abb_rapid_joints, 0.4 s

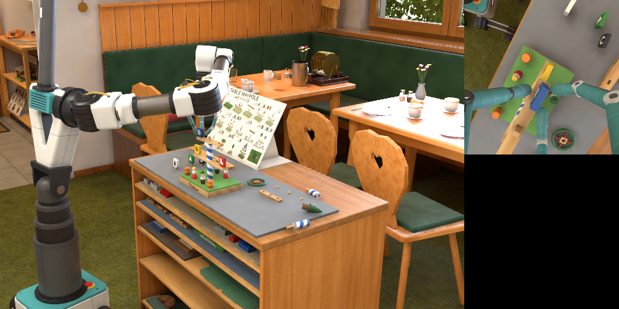R joints 113 57 -91 97 -77 101 -126, 521 -250 971, -5 5 -100, 97 -22 -6, 30, tips 0 -22 199, 18 11 200, -18 11 199. Torso joints 242. Base. Camera -986 -1862 1628, 68 66 -32, 69 -72 0
MoveAbsJ [113.1,57.4,-90.9,96.8,-76.8,101.1,-126.5], vmax, fine, tool0;
g_MoveTo 29.7;
Set_thumb [0.0,-21.6,199.2];
Set_index [18.4,10.9,199.7];
Set_middle [-17.7,11.0,199.0];
Set_torso [242.0];
Set_base [0.0,0.0,0.0];

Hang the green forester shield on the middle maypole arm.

MoveAbsJ [115.9,55.1,-90.0,94.2,-75.2,104.3,-117.7], vmax, fine, tool0;
g_MoveTo 30.4;
Set_thumb [0.0,-21.6,199.1];
Set_index [18.3,10.7,199.5];
Set_middle [-18.6,11.0,199.0];
Set_base [-0.1,0.1,0.0];
